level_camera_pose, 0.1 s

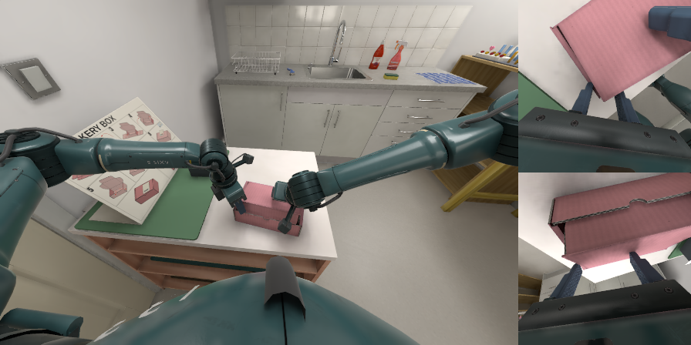R 95 431 340, 1 83 56, -98 -10 17, 87. L -65 448 326, 19 98 5, 51 -5 -86, 40. Base. Head 6 43. Camera 535, 0 69 73, 100 0 0
R524608335501583556402490517087 L484612332519598505551495414040 B500500500 E500500

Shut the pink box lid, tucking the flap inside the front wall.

R524608335501583555402491516087 L481611330519598505551495414046
